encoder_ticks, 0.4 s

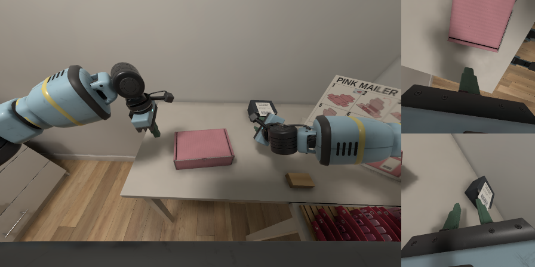R joints 121 48 -120 115 15 -64 35, 616 -259 108, 85 -9 -51, 44 -39 81, 36. L joints 110 38 -79 100 87 -92 -24, 522 162 148, 3 -10 -99, -100 -9 -2, 0. Torso joints 412. Base. Head 0 48. Camera 191 -1 516, 67 0 -74, 0 -100 0
3429,2597,680,3352,2220,1323,2451,36,3295,2484,1147,3187,3039,1006,1776,0,412,0,0,2048,2048,2594

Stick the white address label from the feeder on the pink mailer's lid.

3371,2672,647,3229,1895,1452,2380,36,3300,2480,1144,3178,3046,997,1778,0,410,0,0,2048,2047,2594
